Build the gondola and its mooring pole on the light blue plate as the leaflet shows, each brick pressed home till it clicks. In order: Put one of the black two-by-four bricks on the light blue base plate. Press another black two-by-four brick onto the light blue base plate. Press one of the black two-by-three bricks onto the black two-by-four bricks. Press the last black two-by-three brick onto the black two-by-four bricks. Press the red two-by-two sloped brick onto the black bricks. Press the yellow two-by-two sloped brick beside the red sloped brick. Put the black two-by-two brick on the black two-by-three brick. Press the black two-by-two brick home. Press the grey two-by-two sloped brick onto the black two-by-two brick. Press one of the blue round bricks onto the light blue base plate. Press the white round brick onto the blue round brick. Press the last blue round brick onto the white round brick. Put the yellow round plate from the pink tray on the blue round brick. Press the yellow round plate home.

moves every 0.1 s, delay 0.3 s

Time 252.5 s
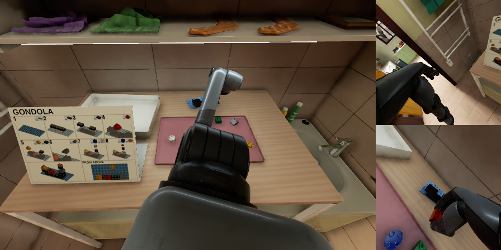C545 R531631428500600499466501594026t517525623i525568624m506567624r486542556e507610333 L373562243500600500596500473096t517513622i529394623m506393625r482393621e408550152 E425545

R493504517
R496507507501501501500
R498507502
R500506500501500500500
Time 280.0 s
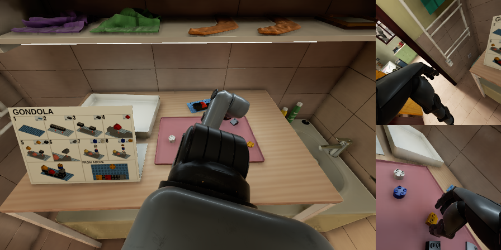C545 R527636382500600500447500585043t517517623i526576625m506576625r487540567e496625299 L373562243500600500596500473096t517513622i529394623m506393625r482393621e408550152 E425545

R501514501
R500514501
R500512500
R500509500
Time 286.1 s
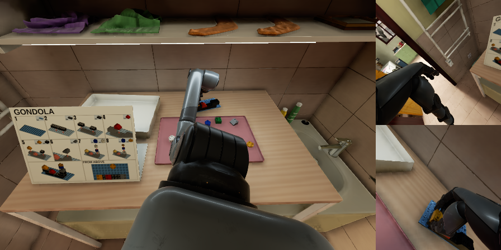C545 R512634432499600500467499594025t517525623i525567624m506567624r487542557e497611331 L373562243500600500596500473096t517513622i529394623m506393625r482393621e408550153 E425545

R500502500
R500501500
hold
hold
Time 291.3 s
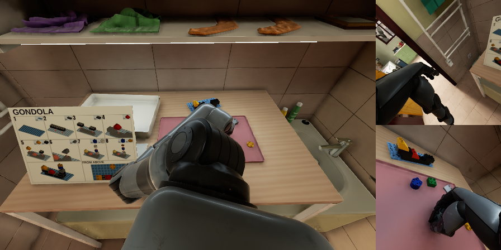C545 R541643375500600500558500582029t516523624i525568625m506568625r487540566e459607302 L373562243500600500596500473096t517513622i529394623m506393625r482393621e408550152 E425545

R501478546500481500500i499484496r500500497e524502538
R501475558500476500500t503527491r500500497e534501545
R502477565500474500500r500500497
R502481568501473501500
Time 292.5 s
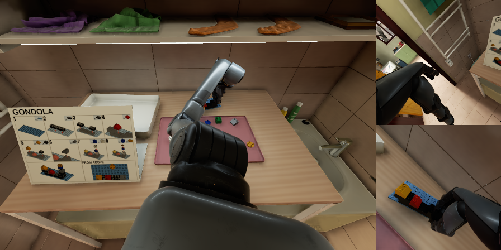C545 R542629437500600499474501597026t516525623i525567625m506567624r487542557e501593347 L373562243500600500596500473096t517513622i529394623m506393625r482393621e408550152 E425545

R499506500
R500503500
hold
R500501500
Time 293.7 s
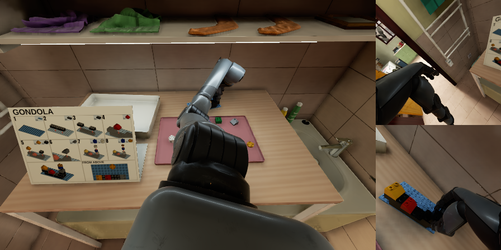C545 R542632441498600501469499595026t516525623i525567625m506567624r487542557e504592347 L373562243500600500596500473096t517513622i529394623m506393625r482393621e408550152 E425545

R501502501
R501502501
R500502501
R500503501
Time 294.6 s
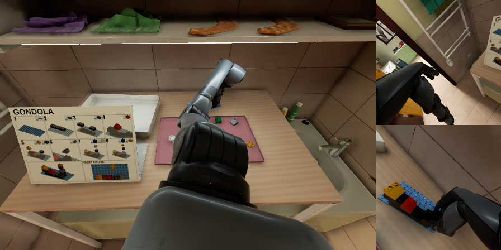C545 R543632442498600501470498595026t516525623i525567625m506567624r487542557e505592348 L373562243500600500596500473096t517513622i529394623m506393625r482393621e408550153 E425545

hold
hold
R499511501
R499508501
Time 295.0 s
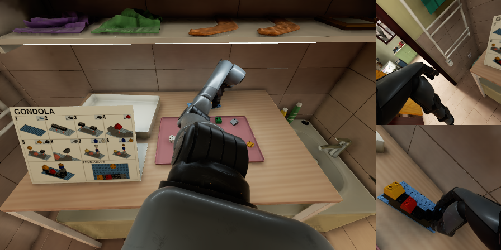C545 R543633443499600503470497595025t516525623i525567625m506568624r487542557e505593349 L373562243500600500596500473096t517513622i529394623m506393625r482393621e408550154 E425545

R499506501
R500505500
R500505500
hold
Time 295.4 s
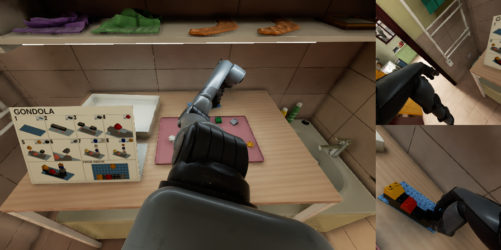C545 R543632442498600502470498595025t516525623i525567625m506567624r487542557e505593348 L373562243500600500596500473096t517513622i529394623m506393625r482393621e408550153 E425545

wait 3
R500503501
R500501502
R499501502
R498501500
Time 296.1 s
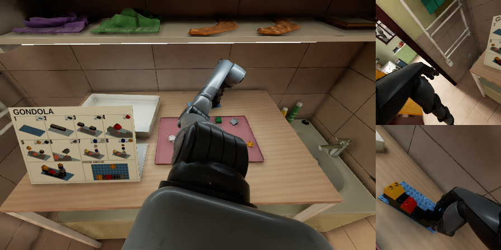C545 R543632442498600502470498595025t516525623i525567625m506567624r487542557e505593348 L373562243500600500596500473096t517513622i529394623m506393625r482393621e408550153 E425545

R498501498
R500501497
R502501498
R503501500
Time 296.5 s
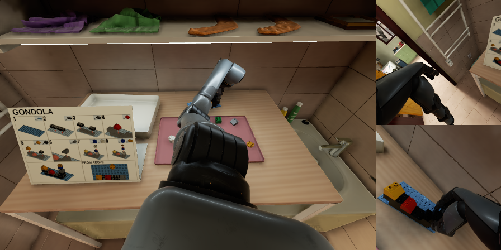C545 R542632442498600501470498595026t516525623i525567625m506567624r487542557e505592348 L373562243500600500596500473096t517513622i529394623m506393625r482393621e408550152 E425545

R502501502
R501502502
R499503501
R499504500
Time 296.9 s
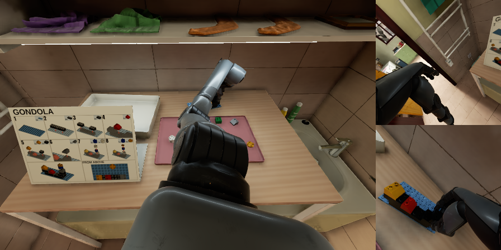C545 R543632442498600501470498595026t516525623i525567625m506567624r487542557e505592348 L373562243500600500596500473096t517513622i529394623m506393625r482393621e408550153 E425545

R499507500
R499511500
R499514500
R499516500
hold
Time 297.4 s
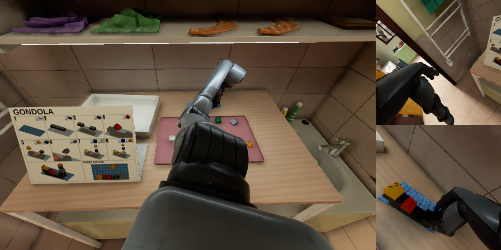C545 R543633442498600502470498595026t516525623i525567625m506568624r487542557e505593348 L373562243500600500596500473096t517513622i529394623m506393625r482393621e408550153 E425545

hold
R498512500
R498509500
R499507500
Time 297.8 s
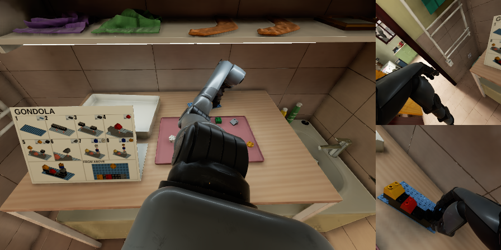C545 R543633443499600503470497595025t516525623i525567625m506568624r487542557e506593349 L373562243500600500596500473096t517513622i529394623m506393625r482393621e408550154 E425545

R499505500
R499505500
R499505500
hold
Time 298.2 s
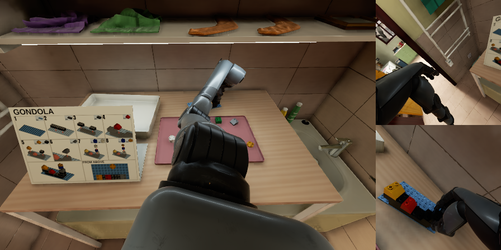C545 R543632442499600502470498595025t516525623i525567625m506568624r487542557e505593348 L373562243500600500596500473096t517513622i529394623m506393625r482393621e408550153 E425545

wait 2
R500503501
R500501502
R499501502
R498501500
R498501498
R499501497
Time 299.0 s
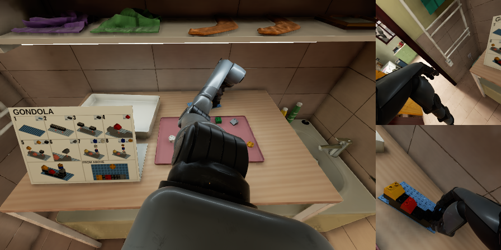C545 R543632442498600501470499595026t516525623i525567625m506568624r487542557e506592348 L373562243500600500596500473096t517513622i529394623m506393625r482393621e408550153 E425545

R501501498
R503501500
hold
R501502502
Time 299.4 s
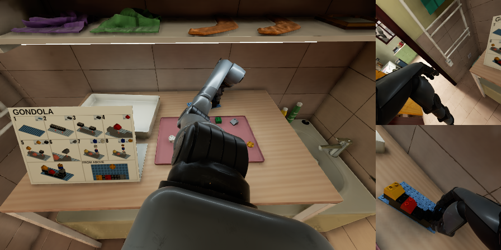C545 R543632442498600501470498595026t516525623i525567625m506568624r487542557e505593347 L373562243500600500596500473096t517513622i529394623m506393625r482393621e408550153 E425545

hold
R499504500
R499508500
R499512500
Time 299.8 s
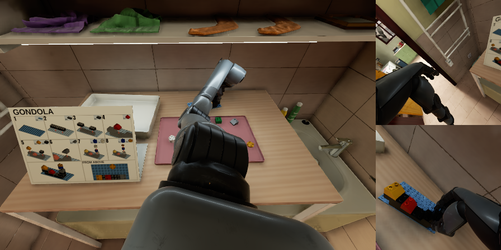C545 R543632442498600501470498595026t516525623i525567625m506568624r487542557e506593348 L373562243500600500596500473096t517513622i529394623m506393625r482393621e408550153 E425545

R499515500e498502499
R499518500
R498519500
R498518501
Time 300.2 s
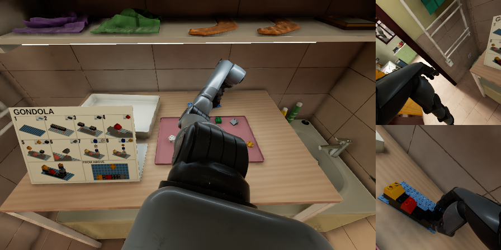C545 R543633443499600502470497595025t516526623i525567625m506568624r487542557e505593349 L373562243500600500596500473096t517513622i529394623m506393625r482393621e408550153 E425545

R498514501
R498509500
R499507500
R499505500
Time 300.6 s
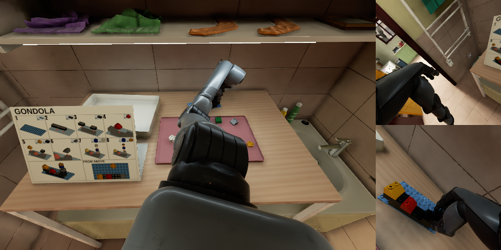C545 R543633443499600503470497595025t516526623i525567625m506568624r487542557e505592349 L373562243500600500596500473096t517513622i529394623m506393625r482393621e408550154 E425545

R499504500
hold
hold
hold
hold
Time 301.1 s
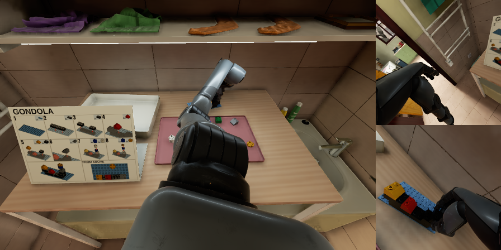C545 R543632442498600501470498595026t516525623i525567625m506568624r487542557e505592348 L373562243500600500596500473096t517513622i529394623m506393625r482393621e408550153 E425545

R499502500t502514497i499493498m500493498
R499500500t501500500i500499500m500499500
Rt500499500i500501500m500501500
Rt500499500i500502500m500502500
R500499500t500499500i500502500m500502500
R500497500t500498500i500503500m500503500
R500493500t500493500i501508500m500508500r500499504
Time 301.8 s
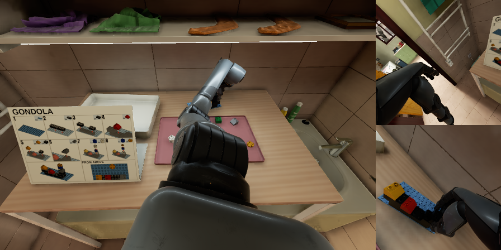C545 R543632442498600501470499595030t516523623i525569625m506569625r487542557e505592348 L373562243500600500596500473096t517513622i529394623m506393625r482393621e408550152 E425545

R500490499t500494500m500506500r500498506
R501488499r500498506
R501488499t501499500r500500505
R500492499r500500504
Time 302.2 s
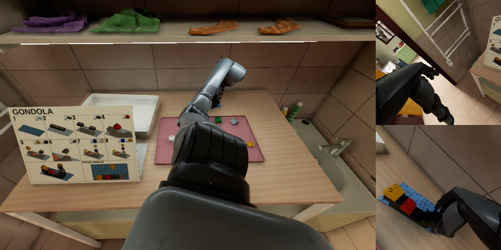C545 R543630442498600501470499595042t516517624i526576625m506576625r487541560e504592348 L373562243500600500596500473096t517513622i529394623m506393625r482393621e408550152 E425545

hold
hold
Ri500499500
hold
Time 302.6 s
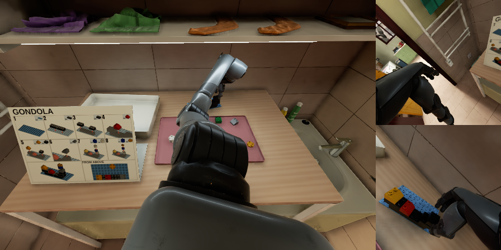C545 R543626441498600501470498595044t517516624i526577625m506577625r487540566e504591348 L373562243500600500596500473096t517513622i529394623m506393625r482393621e408550152 E425545

hold
Rt500505500i499494500m500495500
hold
Rt500505500i499493500m500495500
Rt500504500i499493500m500495500
Rt500504500i499493499m500495500
Rt500504500i499493499m500495500
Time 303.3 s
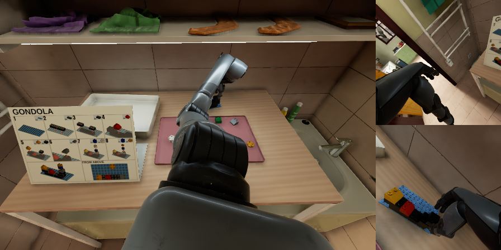C545 R543626441498600501470498595035t517520624i526571625m506572625r487540566e504591348 L373562243500600500596500473096t517513622i529394623m506393625r482393621e408550152 E425545

Rt500504500i499494500m500495500
Rt500504500m500495500
Rt500504500i500495500m500495500
Rt500505500i499494500m500495500
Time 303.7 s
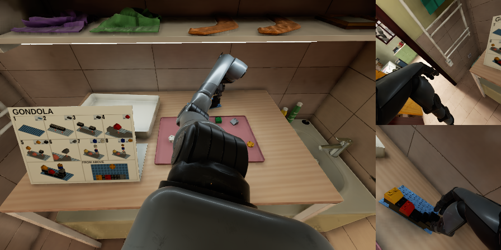C545 R543626441498600501470498595023t517525624i525563624m506566625r487540566e504591348 L373562243500600500596500473096t517513622i529394623m506393625r482393621e408550152 E425545

Rt500505500i499494500m500495500
Rt500505500i499494500m500495500
Rt500505500m500495500
Rt500505500m500494500
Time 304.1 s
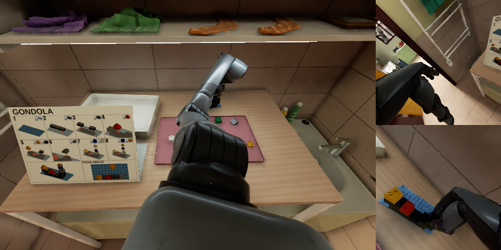C545 R543626441498600501470498595012t517530624i524557625m506560625r487540566e504591348 L373562243500600500596500473096t517513622i529394623m506393625r482393621e408550152 E425545

Rt500505500m500495500
Rt500505500
Rt500505500
R501500500t500503499i500498499m500498499
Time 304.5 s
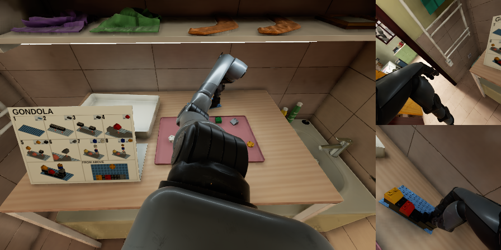C545 R543626441498600501470498595000t517536624i524552625m506553625r487540566e504591348 L373562243500600500596500473096t517513622i529394623m506393625r482393621e408550152 E425545

Rt501511496i499493497m500494497r500500499
R501500501t502520491i499489495m500491494r500500497
R501500500500500499500t502514495i499492497m500494497
R502500500t501505499i500497499m500499500r500500497
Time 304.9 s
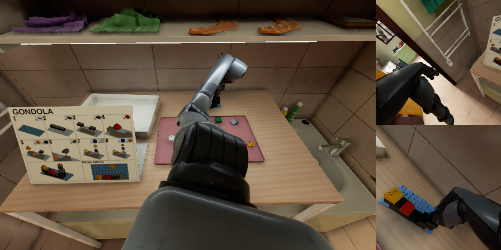C545 R543626441498600501470499595000t517540624i524552625m506551625r487540566e504591348 L373562243500600500596500473096t517513622i529394623m506393625r482393621e408550152 E425545

Rt500501500i500499500m500501501r500500497
R501500500499500500500t500501499m500501500r500500497
R501500500i500498499r500501498
R501500500
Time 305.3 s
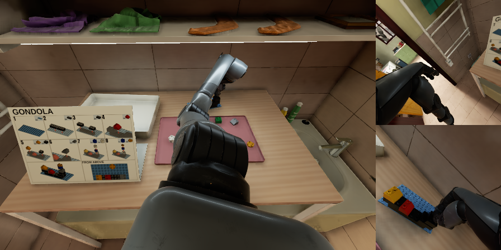C545 R544626442499600501470499595000t517541623i524552625m506549624r487540563e505591348 L373562243500600500596500473096t517513622i529394623m506393625r482393621e408550152 E425545

R501500500500500499500r500501500
hold
R500500500r500500501
R500501500
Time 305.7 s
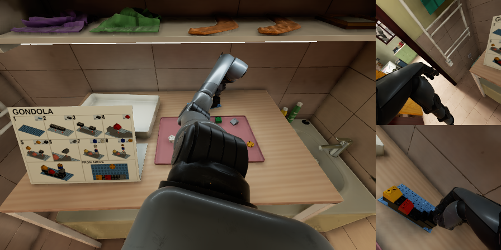C545 R544627442499600500470500595000t517540623i524552625m506550624r487541560e505591349 L373562243500600500596500473096t517513622i529394623m506393625r482393621e408550152 E425545

R500503500
R500505500
R500507500
R500510499
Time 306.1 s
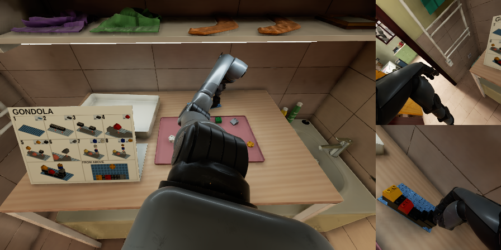C545 R544627442500600500470500595000t517540623i524552625m506550624r487541561e505591349 L373562243500600500596500473096t517513622i529394623m506393625r482393621e408550152 E425545

R500512499
R500515500t502512496i499493498m500495498
R500516500t503522491i499488495m500491495r500500499
R500517500498500500500t504527488i499486494m500489494r500501498
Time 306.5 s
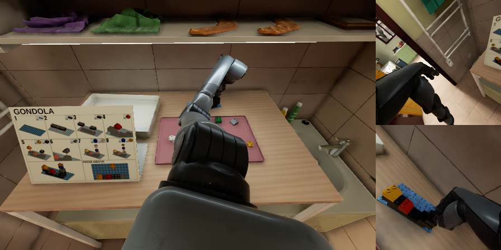C545 R544628443500600501470499595000t517540623i524551624m506550624r487541561e506591349 L373562243500600500596500473096t517513622i529394623m506393625r482393621e408550153 E425545

R500515500r500501497
R500511500
R500508500r500501498
R500505500
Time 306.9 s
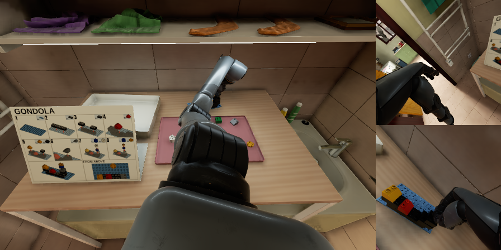C545 R545628443500600502470498595000t516543622i524550624m506547623r487542559e506591350 L373562243500600500596500473096t517513622i529394623m506393625r482393621e408550154 E425545

R500501500t504524488r500501499
R500496500r500500499
R500492500e497494503
R500490500i499486493
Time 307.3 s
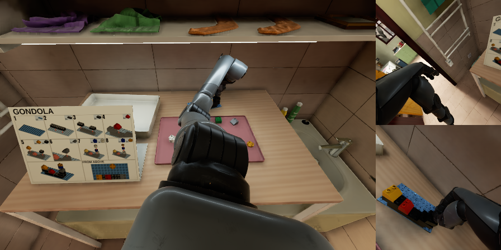C545 R544627442500600500470499595000t516543622i524550625m506547623r486543557e506591349 L373562243500600500596500473096t517513622i529394623m506393625r482393621e408550153 E425545

R500492500t504521490i499488494m500492495r500501499
Rt502513494i499492496m500496497r500501498
Rt501504498i500497499m500500499r500501498
Rt500498500i500499500m500503501
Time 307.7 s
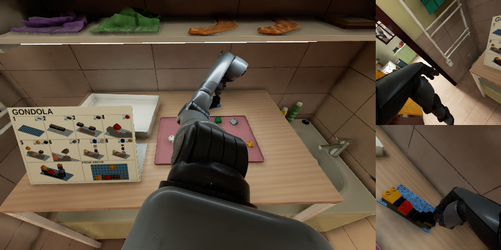C545 R544624442500600500470500595000t516543622i524551624m506547623r486543556e505589349 L373562243500600500596500473096t517513622i529394623m506393625r482393621e408550153 E425545

Ri500499500r500499502
Rr500498504
Rr500498505
hold
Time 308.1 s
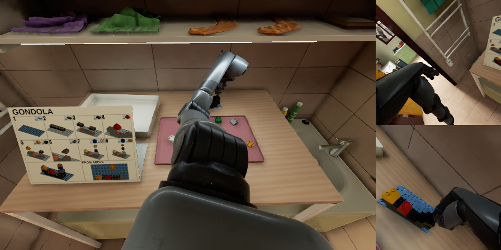C545 R544624442500600500470500595000t516541622i524552625m506550623r486543555e505589349 L373562243500600500596500473096t517513622i529394623m506393625r482393621e408550152 E425545

Rr500500502
Rt500498500i500502500m500502501r500500502
Rt500488501i501512501m500513502r500499503
R499500499500498500500t500477501i502521501m500521502r500499505
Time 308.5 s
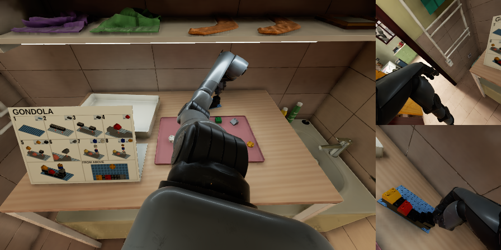C545 R544624442500600500470500595000t516540622i524552625m506551624r487541560e505589349 L373562243500600500596500473096t517513622i529394623m506393625r482393621e408550152 E425545

R499500499500497500500t500477501i503527501m500521500r500499505
R499501500500496500500i502516499m500516499
R499501500500496500500m500509499
R499501500500496500500
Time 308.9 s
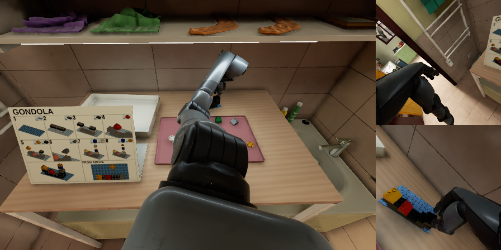C545 R544624442500600500468500595033t516521624i526572626m506570626r487540565e505589349 L373562243500600500596500473096t517513622i529394623m506393625r482393621e408550152 E425545

R499500500500495500500t501500500
R499500500500495500500
R499501499500496500500
R499501499500497500500
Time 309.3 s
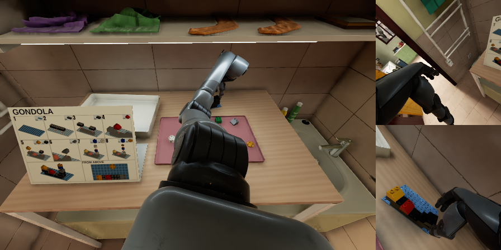C545 R543625442500600500461500592048t516514624i526579625m506579625r487540566e507589350 L373562243500600500596500473096t517513622i529394623m506393625r482393621e408550152 E425545

hold
R500502500
R500505500
R499509500
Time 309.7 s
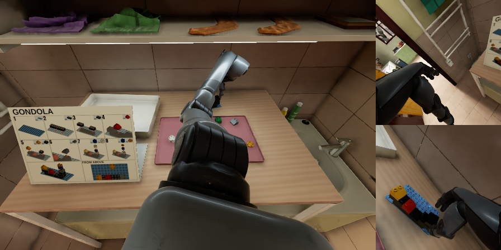C545 R543625441500600500457500590047t517515624i526579625m506579625r487540566e507588350 L373562243500600500596500473096t517513622i529394623m506393625r482393621e408550152 E425545

R499512500
R500512500
R501510500
R500508499
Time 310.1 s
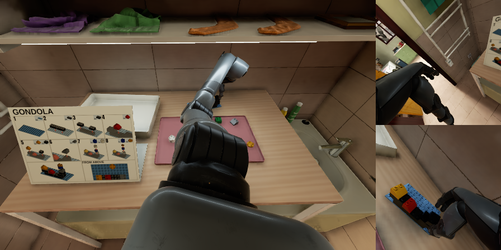C545 R543628441500600500457500590047t517515624i526579625m506579625r487540566e507589350 L373562243500600500596500473096t517513622i529394623m506393625r482393621e408550152 E425545

R500505499
R500502500
hold
hold
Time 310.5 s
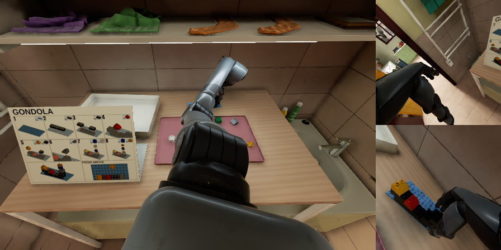C545 R543632441500600500457500590047t517515624i526579625m506579625r487540566e508591349 L373562243500600500596500473096t517513622i529394623m506393625r482393621e408550152 E425545

Rt500503500i500497500m500497500
Rt500505500i500495500m500495500
Rt500505500i500495500m500495500
Rt500505500i499495500m500495500
Rt500504500i499495500m500495500
Rt500504500i499494500m500495500
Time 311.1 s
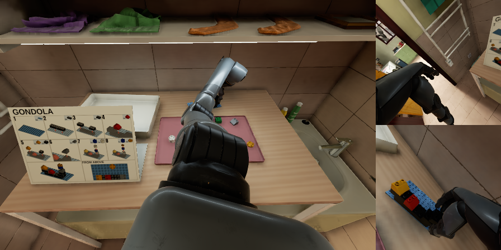C545 R543632441500600500457500590040t517518624i526575625m506575625r487540566e508591349 L373562243500600500596500473096t517513622i529394623m506393625r482393621e408550152 E425545

Rt500504500i499494500m500495500
Rt500504500i499494500m500495500
Rt500501500i500498500m500499500
Rt501512497i500494498m500496498r500500499
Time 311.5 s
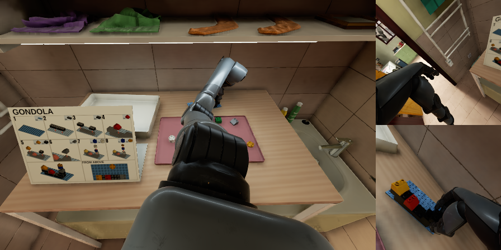C545 R543632441500600500457500590030t517523624i526569625m506569625r487540566e508591349 L373562243500600500596500473096t517513622i529394623m506393625r482393621e408550152 E425545

Rt502523493i499490496m500491496r500500497
Rt503530490i499486495m500487495
Rt503528491r500500497
Rt503528491i499484496m500486495r500500497
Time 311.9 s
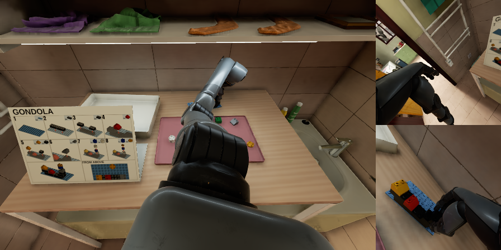C545 R543632441500600500457500590027t517524624i525567625m506567625r487540566e508591349 L373562243500600500596500473096t517513622i529394623m506393625r482393621e408550152 E425545

Rr500500497
Rr500500497
hold
Rr500501497
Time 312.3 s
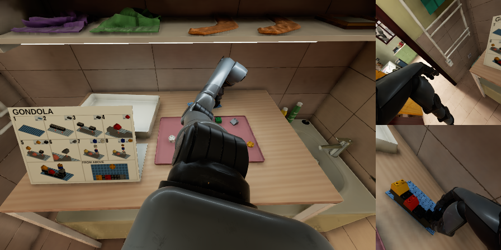C545 R543632441500600500457500590026t517525623i525567625m506567624r487540562e508591349 L373562243500600500596500473096t517513622i529394623m506393625r482393621e408550152 E425545

hold
R500499500
R500498500i499485495r500501499
R500498500500503500500
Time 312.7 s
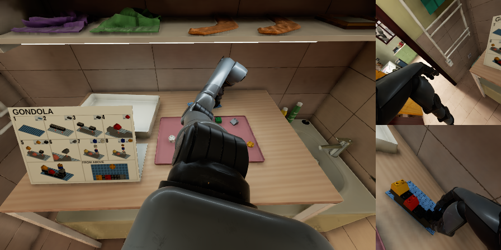C545 R543632441500600500457500590026t517525623i525567625m506567625r487541558e508591349 L373562243500600500596500473096t517513622i529394623m506393625r482393621e408550152 E425545

R500498500501507500500
R500499500501508500500
R499499499500506500500
R500500500
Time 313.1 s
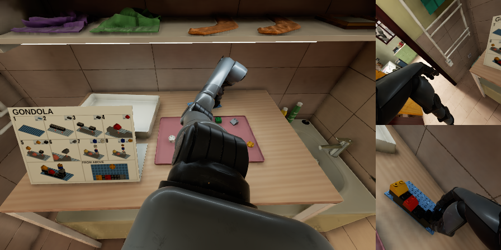C545 R543632442500600500462500592026t516525623i525567625m506567625r487542557e506591348 L373562243500600500596500473096t517513622i529394623m506393625r482393621e408550152 E425545

R500501500500501500500
hold
hold
R500499500
